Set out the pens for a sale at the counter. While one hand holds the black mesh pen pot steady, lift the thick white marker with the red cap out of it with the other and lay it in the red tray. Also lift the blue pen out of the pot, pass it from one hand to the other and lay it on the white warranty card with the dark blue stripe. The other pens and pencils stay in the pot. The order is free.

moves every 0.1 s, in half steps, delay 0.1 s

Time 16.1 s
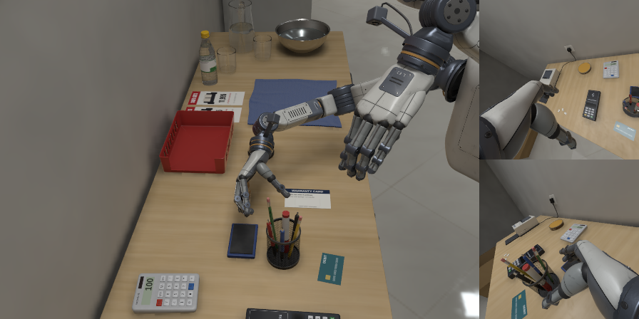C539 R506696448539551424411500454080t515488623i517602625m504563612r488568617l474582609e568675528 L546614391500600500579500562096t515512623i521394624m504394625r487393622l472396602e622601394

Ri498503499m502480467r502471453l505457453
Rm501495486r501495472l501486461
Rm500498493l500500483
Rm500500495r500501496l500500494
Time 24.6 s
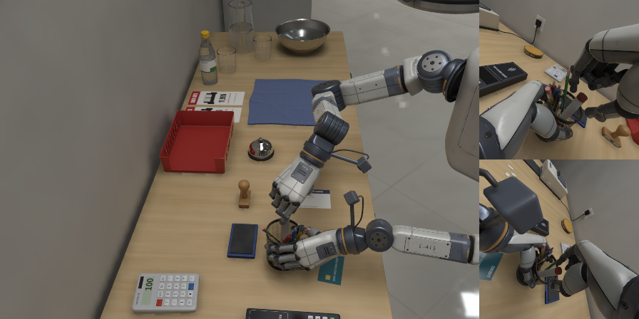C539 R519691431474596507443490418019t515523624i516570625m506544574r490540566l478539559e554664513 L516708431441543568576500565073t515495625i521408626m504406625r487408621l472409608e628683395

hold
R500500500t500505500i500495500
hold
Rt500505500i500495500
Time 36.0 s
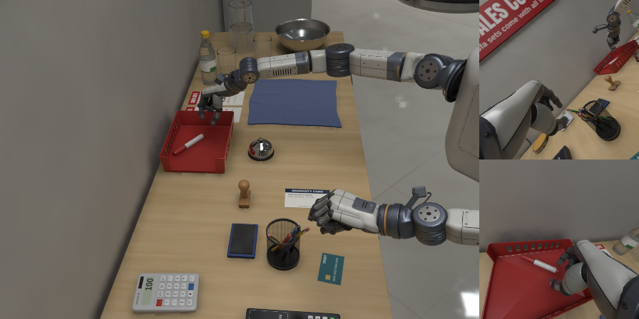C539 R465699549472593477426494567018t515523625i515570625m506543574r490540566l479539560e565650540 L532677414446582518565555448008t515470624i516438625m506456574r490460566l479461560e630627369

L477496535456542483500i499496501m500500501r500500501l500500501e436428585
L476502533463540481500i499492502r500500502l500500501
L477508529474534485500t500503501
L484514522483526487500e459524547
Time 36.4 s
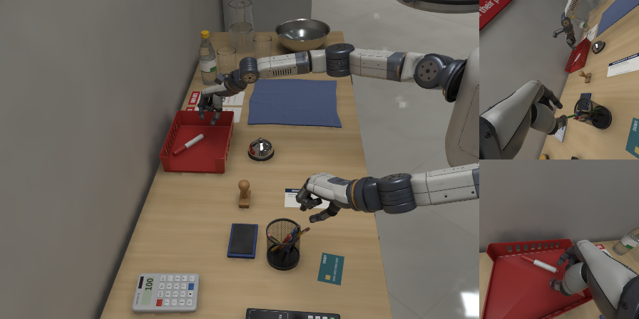C539 R465699549472593477426494567018t515523625i515570625m506543574r490540566l479539560e565650540 L528677420460592506549527417008t515470624i515437625m506456575r490460566l478461560e617618387

L492510512492516491500
hold
L500500500
hold
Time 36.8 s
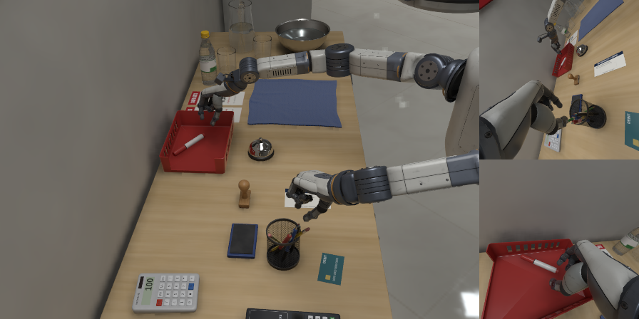C539 R465699549472593476426494567018t515523625i515570625m506543574r490540566l479539560e565650540 L526679422465594505541520411010t515471624i515436625m506456575r490460566l478461560e614621390

L500502500
L497516495
L494532491502500500500e496536493
L493538493e493542495
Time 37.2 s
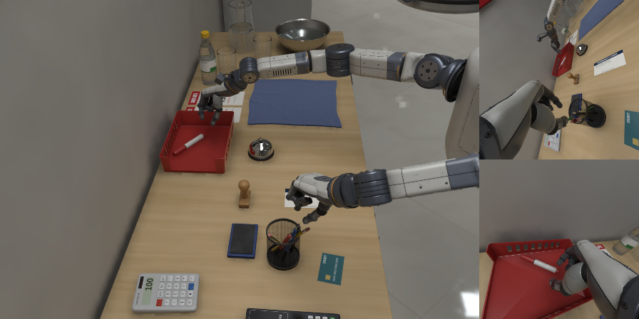C539 R465699549472593476426494567018t515523625i515570625m506543574r490540566l479539560e565650540 L526682421465594505541521411010t515471624i515436625m506456575r490460566l478461560e613624389

L491536494e492540500
L492530500e492536502
L492528502
L492526502
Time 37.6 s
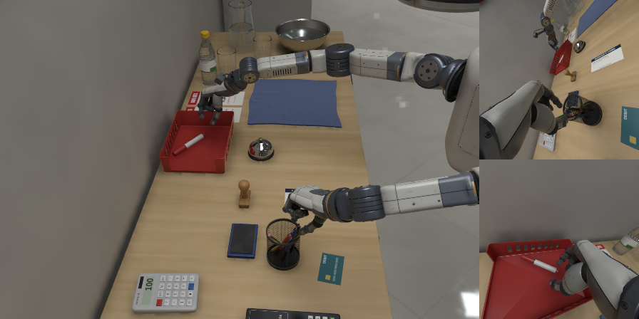C539 R465699549472593476426494567018t515523625i515570625m506543574r490540566l479539560e565650540 L524689421465594506541521411010t515471624i515436625m506456575r490460566l478461560e612632390

L495526503
L494524501500498500500
L494522501
Re500502500 L496514501e497520505
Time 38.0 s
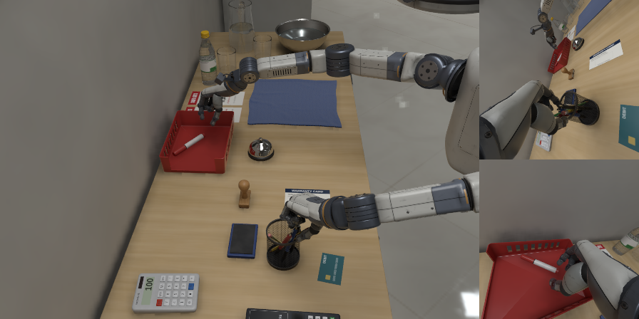C539 R465699549472593476426494567018t515523625i515570625m506543574r490540566l479539560e565650540 L523694421465594506542521412010t515471624i515436625m506456575r490460566l478461560e611636392

Re498494500
hold
Lt500495500i500505500
hold
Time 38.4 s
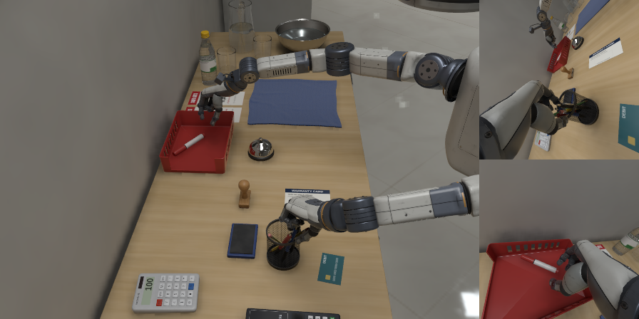C539 R465699549472593476426494567018t515523625i515570625m506543574r490540566l479539560e565649540 L522695421465594506542521412009t515470624i515437625m506456575r490460566l478461560e611638392

Lt500495500i500505500
Lt500496500i501505500
Lt500496500i501505500
Lt500496500i501505500
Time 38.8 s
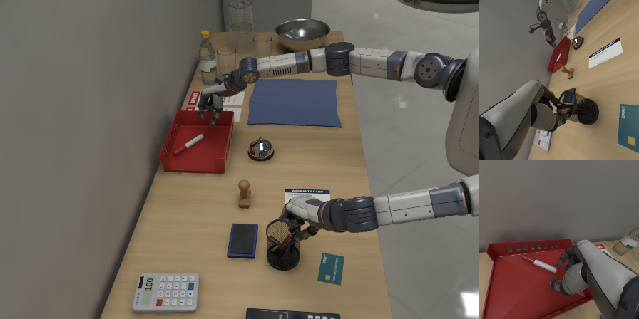C539 R465699549472593476426495567018t515523625i515570625m506543574r490540566l479539560e565649540 L522695421465594506542521412001t515465625i516442626m506456575r490460566l478461560e611638392

Lt500497499i500504499
Lt501492497i501509496m500500498r500500498l501500499
Lt501487495i502513494m500500497r500500497l501500497
Lt501486495i502514494m500500497
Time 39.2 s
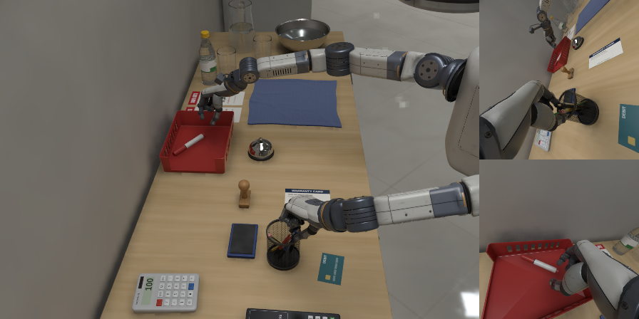C539 R465699549472593476426495567018t515523625i515570625m506543574r490540566l479539560e565649540 L522695421465594506542521412000t515464624i516444625m506456573r490460565l479461558e611638392

L500498500t501486495m500500497r500500497
L504486499m500500497r500500497l501500498
L508474498m500500497l501499498e507486484
L507466496t501489496i502511496m500500497r500500497l501499498e510486481
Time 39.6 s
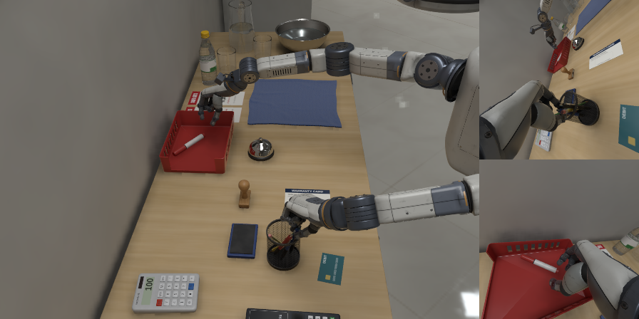C539 R465699549472593476426494567018t515523625i515570625m506543574r490540566l479539560e565650541 L523692421465594506542521412000t515463624i516444625m506456570r490460561l479460555e612636390

L509462496t500494498i501507498m500500497r500500497l500500498e512486479
L511452494502500500500t500495499i501506499m500500497l500500498e514478479
L515444493i501506498m500500497r500499498e514474479
L517436492502500500500l500499499
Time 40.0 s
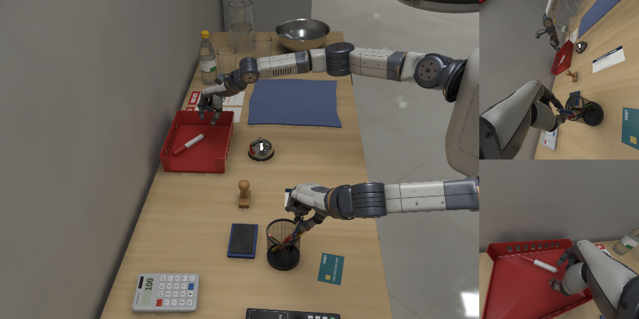C539 R465699549472593476426495567018t515523625i515570625m506543574r490540566l479539560e565649541 L526682420465594506542521412000t515464624i516444626m506456566r490460559l479460553e615631385

L518434490504502499500t501494498
L516434489
L516436489504500499500
L516440489504500499500
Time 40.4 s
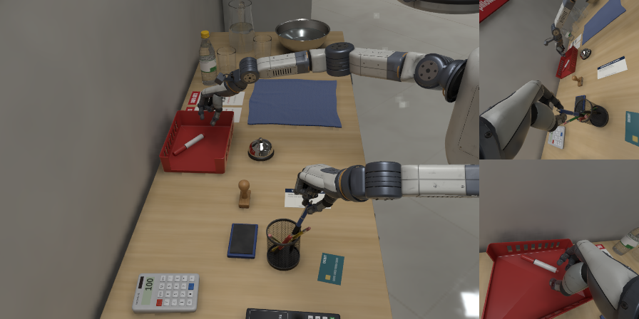C539 R465699549472593476426495567018t515523625i515570625m506543574r490540566l479539560e565649541 L529668418466594509542523412000t515464624i516444625m506456565r490459558l479459553e619624382

L516446487504500499500
L509468492
L502490498502500500500
L500500500
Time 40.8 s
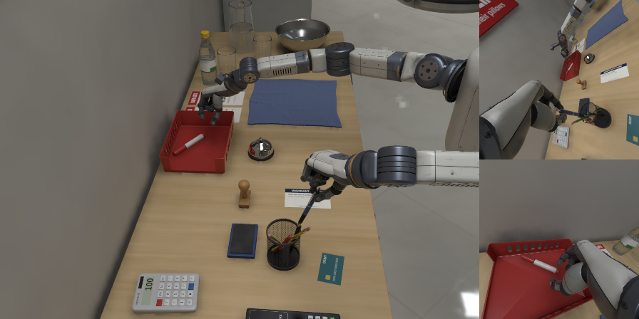C539 R465699549472593476426494567018t515523625i515570625m506543574r490540566l479539560e565649541 L531660416466593511542525413000t515464624i516444625m506456565r490459558l479459553e621620381

hold
hold
Rt500496500i500505501m500500504r500500501
Rt500486501i500517502m500502519r500498511l500499504
Rt500475501i503525501m498522542r498512541l501500525
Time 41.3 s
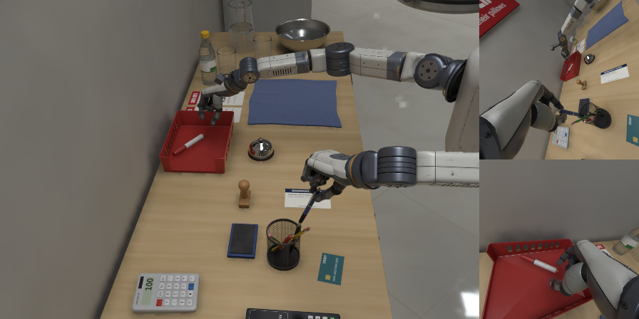C539 R465699549472593476426494567021t515522625i515573626m506543576r490540567l479539560e565649541 L531660416466593511542525413000t515464624i516444625m506456565r490459558l479459553e621620380

Rt501471499i504528498m497555546r497541554l497523546
Rt501477497i506517498m498554531r497565542l491556541
Rt500487497i504511498m500538510r499549518l492560519
Rm501519500r501525501l497541498
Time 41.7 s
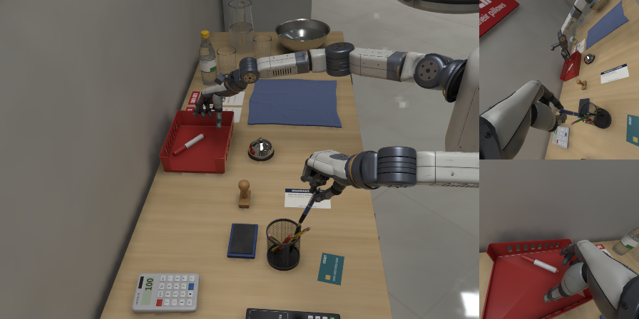C539 R465699549472593476426495567092t515491624i520603625m503593626r487587624l473574610e565649541 L531660416466593511542525413000t515464624i516444625m506456565r490459558l479459553e621620380

Rr501512497l500518493
Rl500508496
Rl500505498
Re500510498
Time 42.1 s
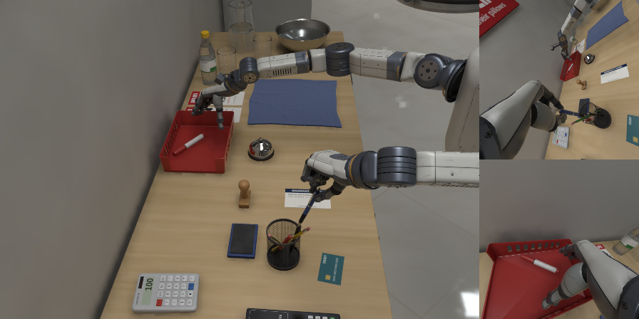C539 R465699549472593476426495567096t515488623i521604625m504606626r488606622l472603603e565649541 L531660416466593511542525413000t515464624i516444625m506456565r490459558l479459553e621620380

hold
R500504500e503520495
Re501524494
Re501520494
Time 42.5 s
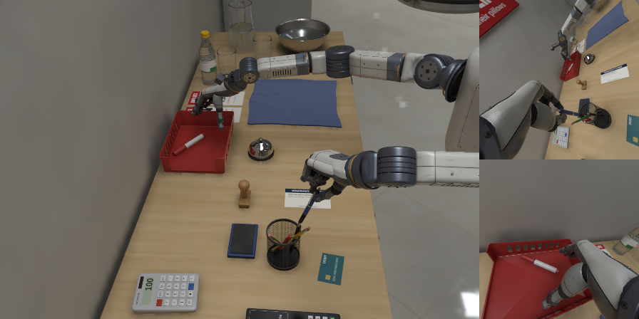C539 R465699549471593476426494567096t515488623i521604625m504606626r488606621l472603603e565653540 L531660416466593511542525413000t515464624i516444625m506456565r490459558l479459553e621620380

R500500500e500520492
R502502500e500524492
R502500498t500504502i500496501m500495500r500494500l500496502e500522492 L498500502
R508484490500496498500t500512502i500488501m500488500r500487500l500490505e507508505 L497490515508498498500
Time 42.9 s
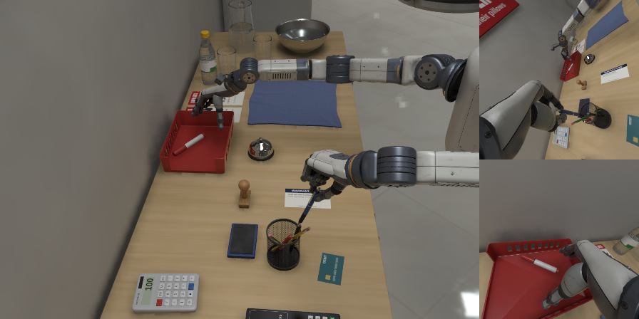C539 R465699549471593477426494567096t515488623i521604625m504606626r488606621l472603603e565658538 L531660416466593511542525413000t515464624i516444625m506456565r490459558l479459553e621620381

R520464479502490498500t500512501r500487500l500490505e517492525 L496482531518496498500
R531452463502480498500t500512501i500493499m500489500r500487500l500489503e532490534 L496492548528492498500
R540450449502474498500i500493499m500489500r500487500l500489502e533502530 L494508558536490499500
R552452436503466495500i500491500m500488500r500487500l500487501 L491526565542488497500
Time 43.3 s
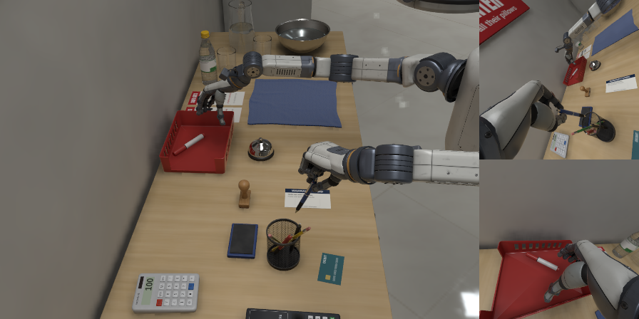C539 R470691543475594475419494559075t515502627i521591626m504592626r488590621l473589609e571657544 L530658425467591524546538420000t515464624i516444625m506456565r490459558l479459553e620624380

R564454425505458493500t500502498i500489500m500488500r500488500l500488500 L491540575550486496500t501493498r499499500
R573456418505452493500t500507499i500489500m500488500r500489500l500496500 L494550581554484493500t501492498i501507498
R576462415504450491500t500509500i500489500m500493500r500495500l500496500 L496554578556484493500t501491497i501509497m500499499r499499499l500499499
R578468412504448491500t500511500i500495500m500494500r500496500 L497558576556484493500t502490497i502510497m500499498
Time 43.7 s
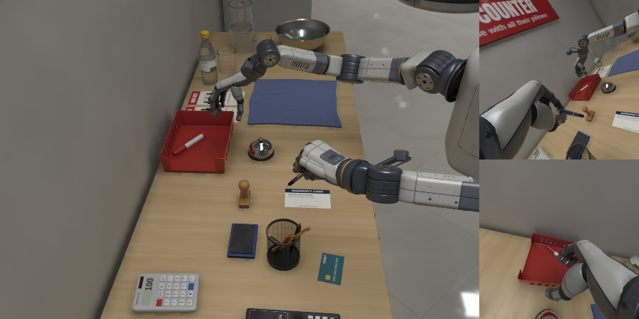C539 R485681527487596473405496531055t515508624i521578626m504577626r488575621l473577609e577662547 L529667443466578552556561445000t515464624i516443625m506456565r490458558l479459553e618642380

R580474414502448491500t500511500i500496500m500496500 L499562574554482493500t502489497i502512496r500499498
R583480416502448491500t500501500i500497500m500498500 L501562573553482491500t502488496i502513495l500500499
R587484415504446489500t500506499i500494499m500496499 L505564574553484489500t501489497i501512496r500499499
R583490419504450491500t500503499i500498499m500499499e503496504 L506560568549484490500t501490497i502510496
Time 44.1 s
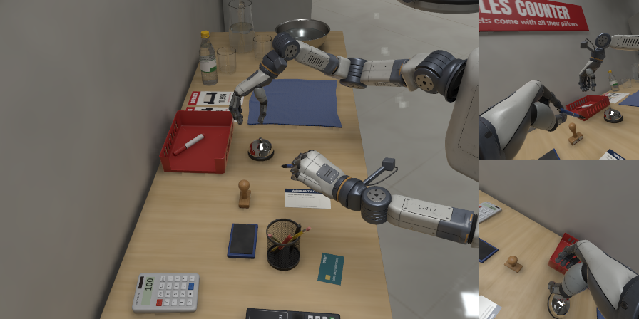C539 R504676508503597476400501494041t515516625i521572626m504573626r488573621l472575609e579665547 L529679461463553576566573481000t516463624i516444625m506455563r490458556l478458551e621671390

R575496427502456491500t501510499i500497499m500498499 L506552560541486491500t501495498i501505498
R565504438502464491500t500500501i500503500m500501500 L507544552533488493500i501506498m500501501r500500501l501500501e524566575
R549512451501474494500t500500501 L507534542525492495500
R529512472500486498500 L503520526516496497500
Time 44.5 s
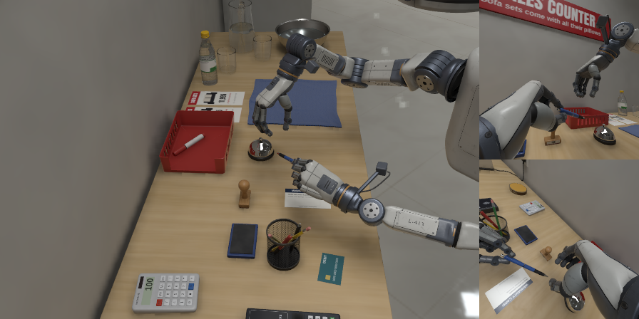C539 R520676494514597482407507465034t515522624i521570625m504571625r488573621l473575609e580665547 L530687474457532585571570509000t516464624i516444625m506455564r490457557l478458551e626686406

R514506487500494498500
hold
L500500500
Rt500502499r500499500
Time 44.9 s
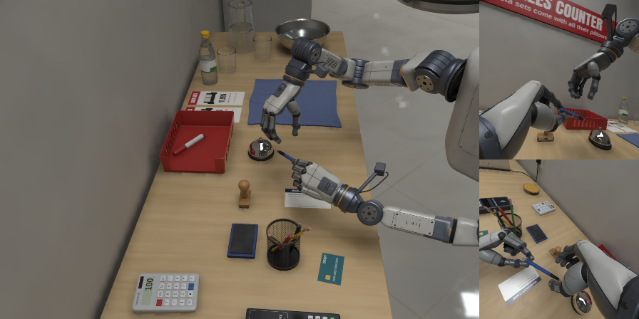C539 R523678492516597483408508461036t515521625i521572625m504572625r488573621l473575609e580665547 L530689476457528586571569513000t516464624i516444626m506456564r490457557l478458552e627688409

R501512494496498501500t500505499r500498500l500498500
R503530485494494499500t500509498i500497500m500499500
R504542481493494497500t500502500i500499500m500500501
R506546480494496499500t500506499i500497500m500498500
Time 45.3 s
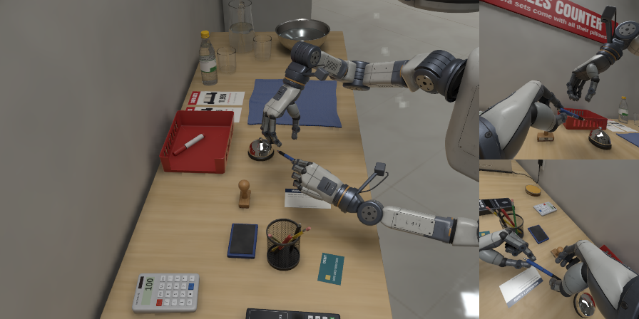C539 R523682489517596480410508458030t515527623i521571625m504572625r488571621l472573609e582669546 L530689476457528586571569513000t516464624i516444626m506456564r490457557l478458552e627688409

R507544484496498501500t500497501i500501500m500501500
R508540488498498500500t500496501i500500501m500499500
R505528493
R503512495
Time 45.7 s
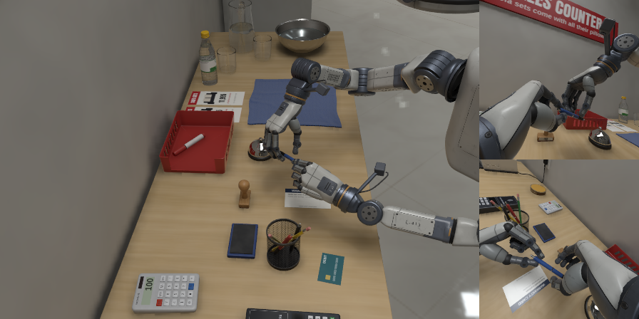C539 R525691486518596478410507456031t515525624i521571626m504571625r488571621l472573609e585673546 L530689476457528586571569513000t516464624i516444626m506456564r490457557l478458552e627688409

Ri500499500
R500500500t500502500i500497500m500499500l500499500
Rt500505500i500493500m500495500r500496500l500496500
Rt500505500i500493500m500495500l500496500
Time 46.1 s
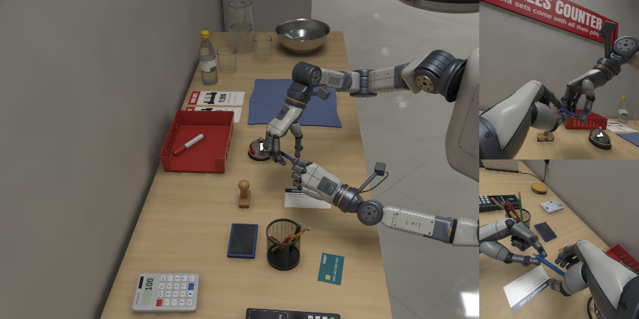C539 R525692486518596478410507456031t515524624i521569626m504570625r488571621l472572609e585673546 L530689476457528586571569513000t516464624i516444626m506456564r490457557l478458552e627688409

Rt500505500i500493499m500495500r500496500l500495500
Rt500505500i500493499m500495500r500496500l500495500
Rt500504500i500493500m500495500r500496500l500494500
Rt500504500i500495500m500495500r500496500l500494500
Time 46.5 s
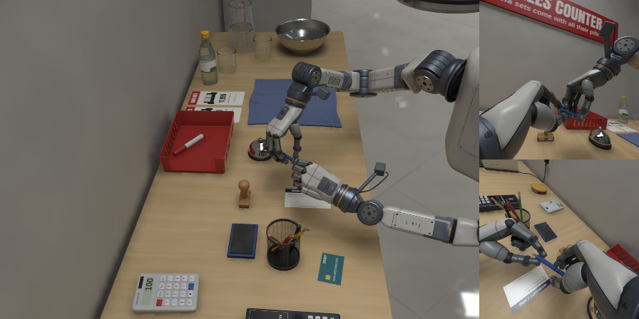C539 R525692486518596478410507456016t515531625i521560625m504563625r488565621l472566610e585673546 L530689476457528586571569513000t516464624i516444626m506456564r490457557l478458552e627688409

Rt500505500i500495500m500495500r500496500l500494500 Lt500495499m500500501r500501501l500501501
Rt500505500i500494500m500495500r499496500l500494500
Rt500505500i500494500m500495500r499496500l500494500
Ri500500499m500494500r500496500l500494500
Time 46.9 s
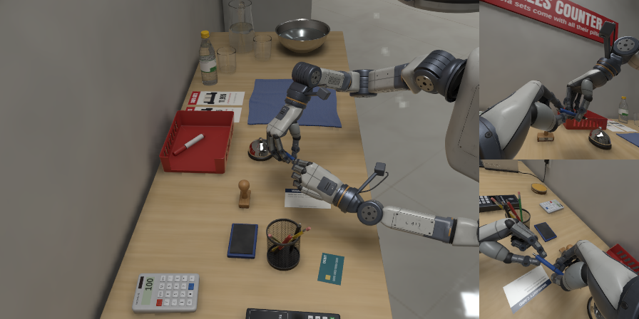C539 R525692486518596478410507456006t515535625i521555626m504557626r487560621l472559610e585673546 L530689476457528586571569513000t516464624i516444625m506456565r490458558l478459553e627688409

Rt500500499m500494500r500495500l501495500
Rt500505498i500494498m500500499r500489500l501493500
Rt500509497i500491498m500500499
Rt501515495i499488497m500500498
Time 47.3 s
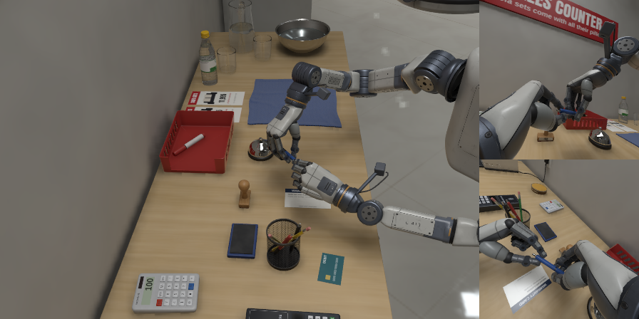C539 R525692486518596478410507456002t515536624i521553626m504553625r487552622l472552610e585673546 L530689476457528586571569513000t516464624i516444625m506456565r490458558l478459553e627688409

Rt501516495m500498499
Rr501498499
hold
Ri499490496
Rt501514495
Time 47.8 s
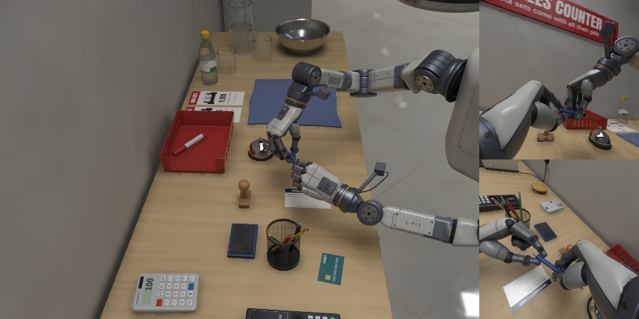C539 R525692486518596478410507456000t516538624i521552626m504551624r488549622l472550610e585673546 L530689476457528586571569513000t515464624i516444626m506456565r490458558l478459553e626687409

Rt500507498i500495499r500499500
Rt500499500i500501500r500501500l500501500
Rt500498500i500503500m500503500r500503500l500502500
Rt500496500i500507501m500505500r500503499l500503500
Rt500489499i500516499m500511500r500518500l500519500
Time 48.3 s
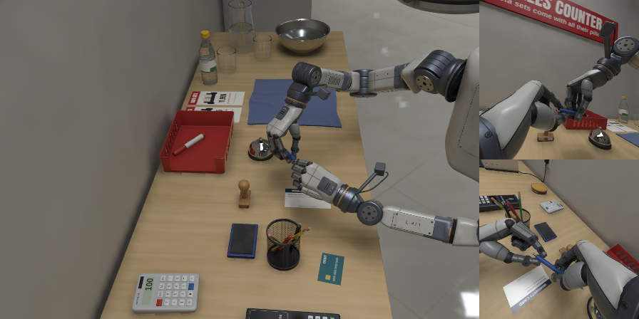C539 R525692486518596478410507456005t515535624i521555626m504554624r488551622l472552610e585673546 L530689476457528586571569513000t515464624i516444626m506456565r490458558l478459553e627688409

Rt500486500i500514500m500512501r500516500l499521500
Rt500491500i500511499m500512501l500516499
Rt500497500i500504499m500508501r500507500l501506499
Rl501502499
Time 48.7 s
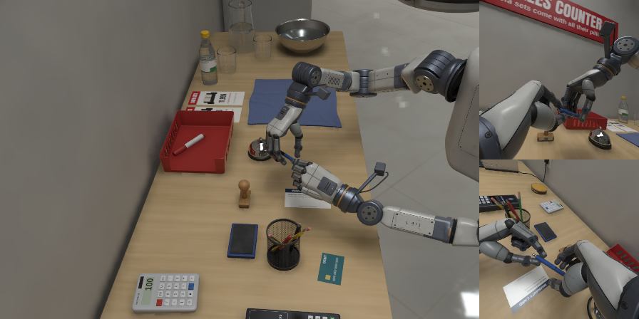C539 R525691486518596478410507456030t515523624i521570626m504568625r487567622l472571609e585673546 L530689476457528586571569513000t515464624i516444626m506456565r490458558l478459553e627688409

hold
R498498500503500495500 L500500500499500504500
R498496500512502487500 L500500502494502511500
R496496499517502482500 L500500502492504520500e490492502
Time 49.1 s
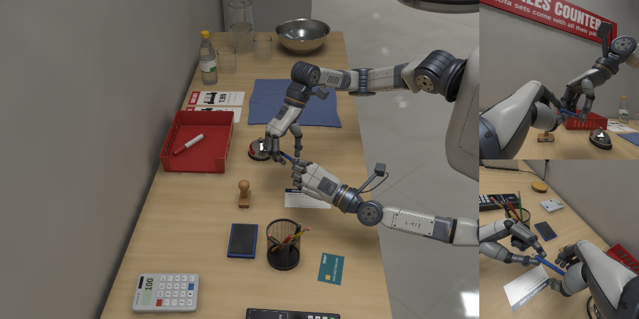C539 R525691486522596482410512457031t516524624i521570625m504569625r487570622l473572609e582670546 L530689476456528585569572511000t515464624i516444626m506456565r490458558l478459553e626688409

R496494499520502479500 L500500500491504524500
R494494499520504479500 L500500500493504524500e484486503
R496494499519504482500 L502500500494504520500
R498496500512502487500 L500500500495504513500
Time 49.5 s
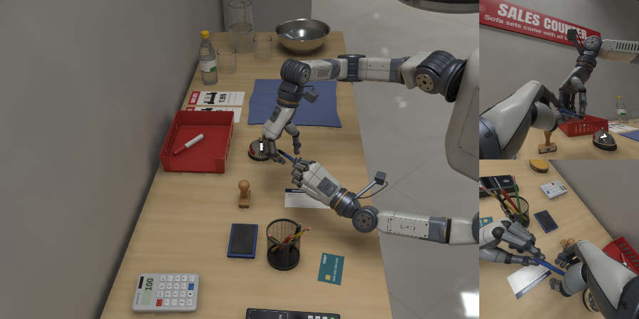C539 R524690486536593495413532463031t516524624i521570625m504569625r487570622l473572609e573656546 L530689476454525585555583505000t515464624i516444626m506456565r490458558l478459553e623685410

hold
hold
hold
Rm500499500r500498500l500499500
R498502500496494501500t500502500i500501500m499500500r500497500l500497500
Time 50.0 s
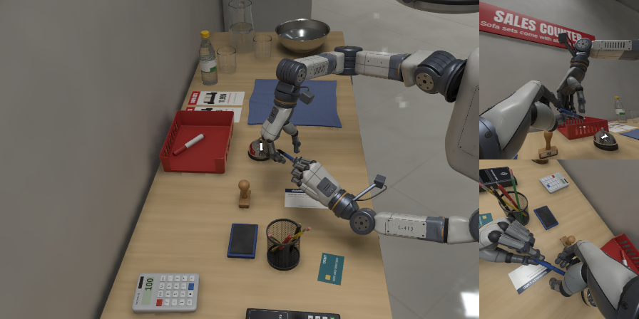C539 R524690487538592497414534463031t516524624i521570625m504569625r487570622l473572609e572653546 L530689476454525585553585504000t515464624i516444626m506456565r490458558l478459553e623684410

R496506501492490500500t500506499i500498500m500499500e504506501
R496508501490488500500t500501500i500501500m500501500
R496506501492488500500t500505499i500498500m500498500l500499500
Rt499500501i500497501
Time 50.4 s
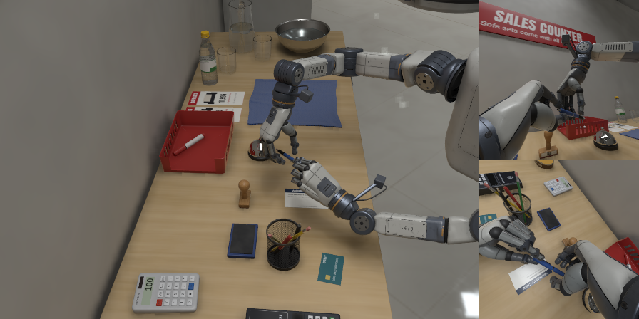C539 R524691487539592494417532455027t516527624i521569625m504569625r487567622l473570609e573655546 L530689476454525585553585504000t515464624i516444626m506456565r490458558l478459553e623684410

Rt500502500i500499500m500499500
Rt500499501i500498500m500499500
Rt500504500i500494500m500496500r500495500l500495500
Ri500496500
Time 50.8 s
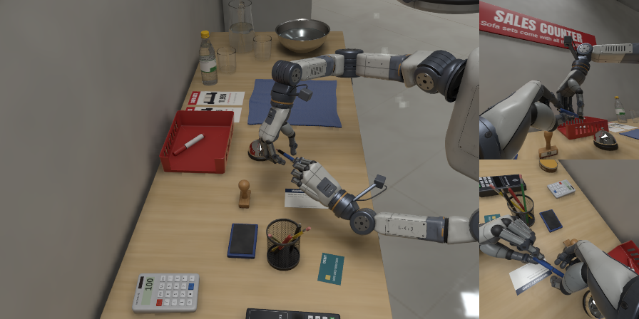C539 R523691487539592494417532453023t515529624i521566625m504566625r487566622l472568609e573655546 L530689476454525585553584504000t515464624i516444626m506456565r490458558l478459553e623684410

Rt500504500i500495500m500496500r500495500l500495500
Rt500504500i500495500m500496500r500494500l500495500
Rm500496500r500495500l500495500
Rt500504500i500495500m500495500r500494500l500495500
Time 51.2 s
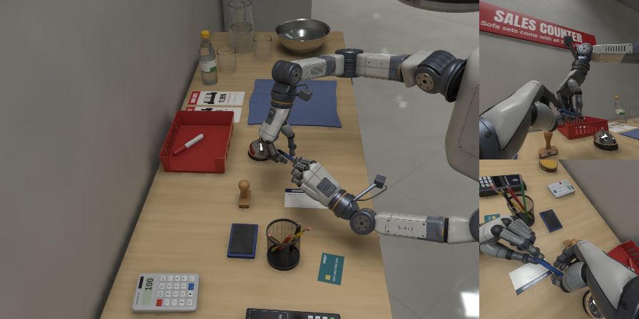C539 R523691487539592494417532454012t515534624i521560626m504561625r487559622l472561609e573655546 L530689476454525585553584504000t515464624i516444626m506456565r490458558l478459553e623684410

Rt500504500i500494500m500495500r500494500l500495500
Rt500499500i500494500m500495500r500494500l500495500
Ri500499500m500495500r500500499l500495500
Rm500495500l500496500
